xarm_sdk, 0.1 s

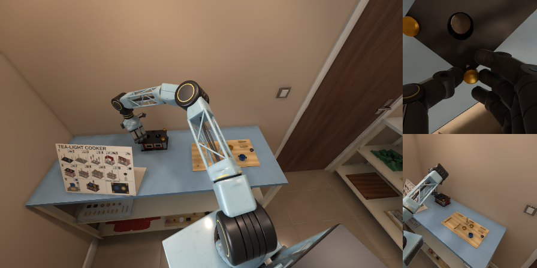R 852 210 1011, -7 -3 -100, -96 -28 8, 19, tips 0 -20 175, 30 15 177, 0 22 179, -30 14 177. Base. Camera 13 166 1758, 63 -33 -70, -46 -89 0
arm.set_servo_cartesian([851.8, 210.4, 1011.1, 175.4, -0.5, -73.4])
arm.set_gripper_position(106)
arm.move_thumb(0.0, -20.4, 175.0)
arm.move_index(30.3, 14.9, 176.6)
arm.move_middle(0.0, 21.9, 178.9)
arm.move_ring(-30.3, 14.2, 176.7)
base.move(0.0, 0.0, 0.0)

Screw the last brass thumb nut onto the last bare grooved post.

arm.set_servo_cartesian([852.7, 210.5, 1007.3, 175.8, -0.4, -73.5])
arm.set_gripper_position(25)
arm.move_thumb(0.0, -14.3, 172.4)
arm.move_index(30.3, 15.4, 176.9)
arm.move_middle(0.0, 10.1, 175.0)
arm.move_ring(-30.3, 14.9, 176.8)
base.move(0.1, 0.0, 0.0)
